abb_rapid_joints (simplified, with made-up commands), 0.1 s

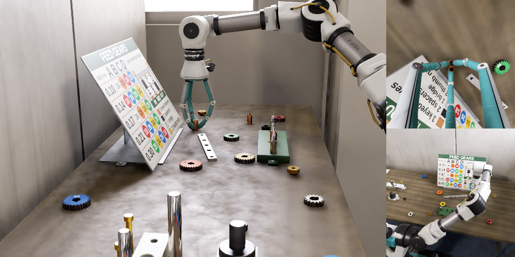R joints -20 131 19 67 -51 82 57, 641 -484 912, 0 0 -100, -47 88 0, 11, tips 0 -10 199, 12 6 199, -11 6 199. Torso joints 156. Base. Camera 429 957 1324, 14 -95 -28, -99 -15 -1
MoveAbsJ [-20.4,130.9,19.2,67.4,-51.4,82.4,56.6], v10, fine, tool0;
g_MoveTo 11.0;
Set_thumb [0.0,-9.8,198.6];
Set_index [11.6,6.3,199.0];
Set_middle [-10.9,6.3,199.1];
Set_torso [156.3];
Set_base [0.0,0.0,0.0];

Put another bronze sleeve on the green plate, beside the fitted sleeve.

MoveAbsJ [-15.3,130.8,18.4,70.6,-53.1,82.3,60.0], v300, fine, tool0;
g_MoveTo 0.0;
Set_thumb [0.0,0.6,194.9];
Set_index [-2.4,-1.4,193.2];
Set_middle [3.0,-1.8,193.0];
Set_base [0.0,-0.1,0.0];
